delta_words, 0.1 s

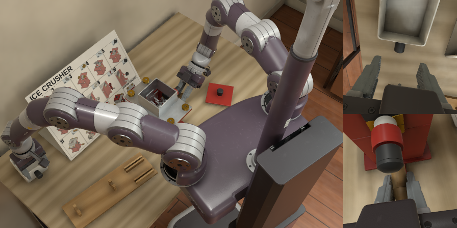R 30 1311 972, -46 71 -53, -76 -1 65, 24. L -462 1263 640, 1 100 0, 72 -1 69, 62. Base. Camera 1364, 0 83 56, 100 0 0

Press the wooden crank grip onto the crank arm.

R near 1 tipaway 0 open 14 L left 3 down 3 near 1 tipaway 0
